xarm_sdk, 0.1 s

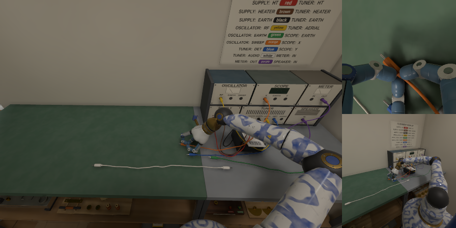R 535 84 6, 8 55 -83, -12 -82 -56, 6, tips 0 -13 130, 10 4 133, -9 4 132. Base. Head 1 39. Camera 26 152 620, 78 2 -63, 2 -100 0
arm.set_servo_cartesian([535.0, 84.4, 6.1, -146.2, -0.1, -8.2])
arm.set_gripper_position(36)
arm.move_thumb(0.0, -12.7, 129.9)
arm.move_index(10.0, 4.2, 132.8)
arm.move_middle(-8.7, 3.6, 132.3)
base.move(0.0, 0.0, 0.0)
head.move(1.1, 39.0)

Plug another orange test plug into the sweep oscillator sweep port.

arm.set_servo_cartesian([533.6, 83.2, 40.4, -146.0, -0.1, -10.3])
arm.set_gripper_position(0)
arm.move_thumb(0.0, -9.1, 129.0)
arm.move_index(0.8, 0.4, 126.6)
arm.move_middle(-0.5, 0.7, 127.0)
base.move(0.1, 0.0, 0.0)
head.move(1.1, 39.1)
